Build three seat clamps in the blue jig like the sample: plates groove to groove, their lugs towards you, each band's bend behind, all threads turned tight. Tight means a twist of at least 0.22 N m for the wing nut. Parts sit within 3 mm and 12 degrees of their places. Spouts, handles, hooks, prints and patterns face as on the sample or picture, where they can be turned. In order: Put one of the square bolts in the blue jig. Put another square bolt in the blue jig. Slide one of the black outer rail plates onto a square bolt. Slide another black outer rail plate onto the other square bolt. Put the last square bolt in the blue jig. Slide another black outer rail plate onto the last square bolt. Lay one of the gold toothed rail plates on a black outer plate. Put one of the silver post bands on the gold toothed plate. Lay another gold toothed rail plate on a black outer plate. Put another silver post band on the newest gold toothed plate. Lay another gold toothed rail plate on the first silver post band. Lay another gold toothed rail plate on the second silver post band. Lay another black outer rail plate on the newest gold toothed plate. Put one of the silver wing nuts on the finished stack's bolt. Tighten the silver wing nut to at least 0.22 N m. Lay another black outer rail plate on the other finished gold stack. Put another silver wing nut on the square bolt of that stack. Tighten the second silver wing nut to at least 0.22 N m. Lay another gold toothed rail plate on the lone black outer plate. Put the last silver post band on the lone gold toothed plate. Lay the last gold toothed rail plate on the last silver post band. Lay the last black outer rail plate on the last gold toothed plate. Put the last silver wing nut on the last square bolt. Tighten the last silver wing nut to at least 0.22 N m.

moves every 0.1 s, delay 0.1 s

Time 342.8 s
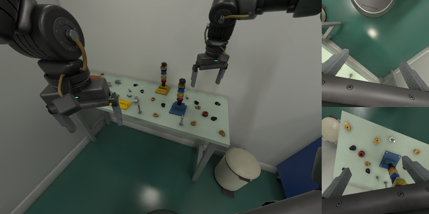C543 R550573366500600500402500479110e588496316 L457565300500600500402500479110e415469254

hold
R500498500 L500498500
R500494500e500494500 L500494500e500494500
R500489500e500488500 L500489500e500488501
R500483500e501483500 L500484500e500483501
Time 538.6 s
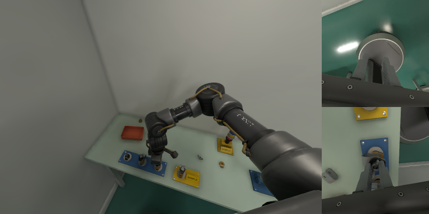C543 R496666321500600500473500404016e548572338 L430686248500600500574500567030e422636172

R500501500500554501500
R500501500500533500500
hold
hold
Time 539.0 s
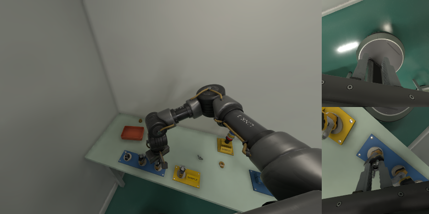C543 R496667321500600500416500445016e548573338 L430686248500600500574500567030e422636172

R500501500500500500500
hold
R500501500500499500531
R500501500500496500500
R500500500500489500500e499495501
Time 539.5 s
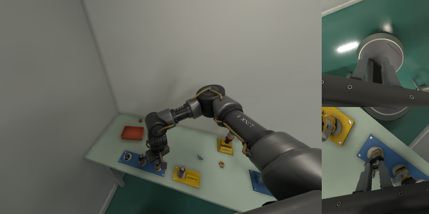C543 R496667321500600500415500447016e548573338 L430686248500600500574500567030e421636172

R500500500500470500500
R500500500500451500500
R500500499500443500500e494488501
R500499500500442500500
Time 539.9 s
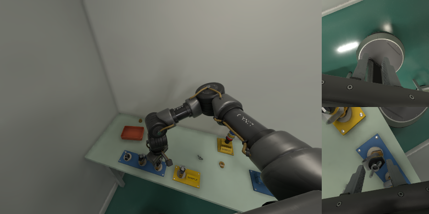C543 R496667321500600500446500416047e547571338 L430686248500600500574500567030e421636172

R500499500500443500500
R500500501500442500500e493488500
R500500500500442500500
R500500500500442500500e490486499
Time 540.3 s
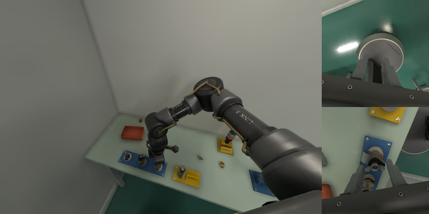C543 R496667321500600500530500405047e545565339 L430685248500600500574500567030e421636172

R500500500500443500500
R500499501500442500500
R500500500500442500500
R501500500500442500500e498495500
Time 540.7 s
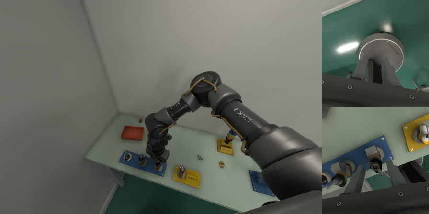C543 R496667321500600500596500472047e541559338 L430686248500600500574500567030e422636172

R500499500500442500500 Le501501500
R500499500500442500500e501501500
R500499500500442500500
R501501499500442500500e501504500
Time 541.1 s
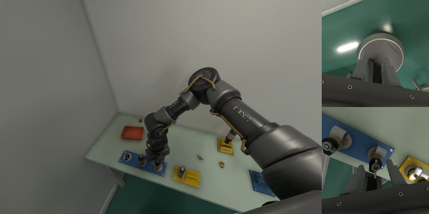C543 R496667321500600500588500548047e540558338 L430686248500600500574500567030e422636172

R500500500500442500500
R500500500500443500500e501502500
R500499500500442500500
R501500500500442500500e500498500
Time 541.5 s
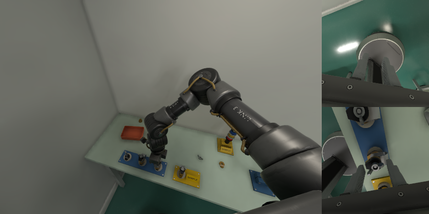C543 R496667321500600500520500598047e540558338 L430686248500600500574500567030e422636172

R500500500500442500500e501502500
R500500500500442500500
R500500500500443500500e501502500
R500500500500443500500
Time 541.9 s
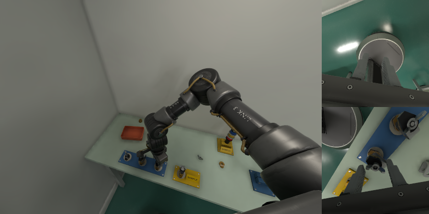C543 R496667321500600500436500577047e540558338 L430686248500600500574500567030e422636172

R500500500500443500500
R500500500500446500460
R500500500500470500460
R500500500500500500460
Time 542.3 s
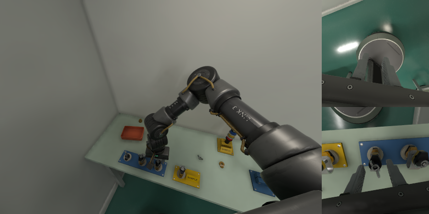C543 R496667321500600500400500503047e538555338 L430686248500600500574500567030e422636172

R500500500500528500460
R501500500500549500500
R500500500500558500500
R500500500500559500500
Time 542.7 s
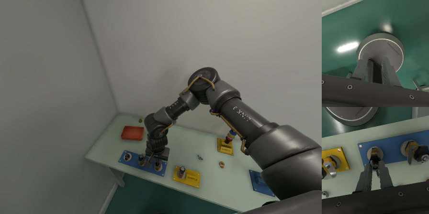C543 R496667321500600500411500545016e541559338 L430686248500600500574500567030e422636172

R500500500500558500500
R500500500500558500500e508510501
R500500500500558501500
R500500500500559500500
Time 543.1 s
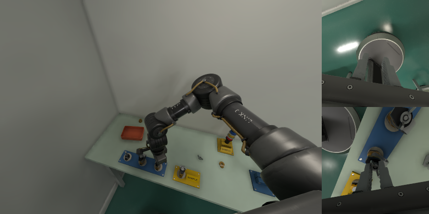C543 R496667321500600500468500595016e543563338 L430686248500600500574500567030e422636172

R500500500500558500500
R500500499500558500500
R500500499500558500500e504510499
R500500500500558500500
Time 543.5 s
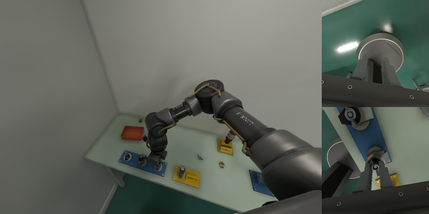C543 R496667321500600500563500578016e547570338 L430686248500600500574500567030e422636172

R500500500500558500500e501506499
R500500500500558500500e499500500
R500500499500559500500
R500500499500559500500e499499500
